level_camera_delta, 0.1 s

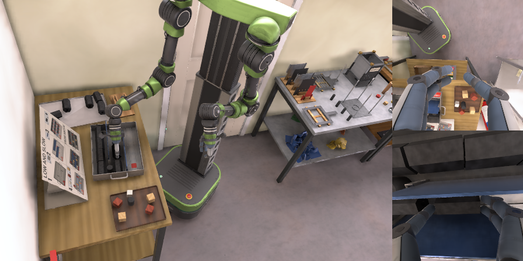R -222 1440 1032, 1 100 -7, -25 7 96, 85, tips 0 -52 145, 12 51 146, -12 50 146. L 238 1221 905, 0 100 0, 26 0 -96, 21, tips 0 20 146, 12 -18 146, -12 -19 147. Base. Camera 1484, 12 76 64, 99 -16 0

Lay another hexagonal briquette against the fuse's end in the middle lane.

R501492493483500496501t500500500i500500500m500500500 L500500500500500500499i500500500m500500500 B500500500
